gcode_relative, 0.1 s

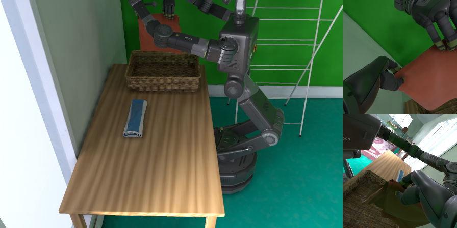R 464 -91 408, -8 20 -98, -37 91 21, 2, tips 17 42 122, 21 60 126, 4 57 125, -13 53 123, -28 54 110. L 633 -20 407, 13 -32 -94, -36 87 -34, 3, tips 18 -42 123, 21 -60 126, 5 -58 125, -13 -54 122, -28 -54 109. Base. Camera -276 1598 1080, 32 -72 -62, -92 -40 0

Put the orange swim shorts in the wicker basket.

T1 G91 G1 X0.0 Y0.0 Z0.0 A0.0 B0.0 C0.0 S0.0
T2 G91 G1 X0.0 Y0.0 Z0.0 A0.0 B0.0 C0.0 S0.0
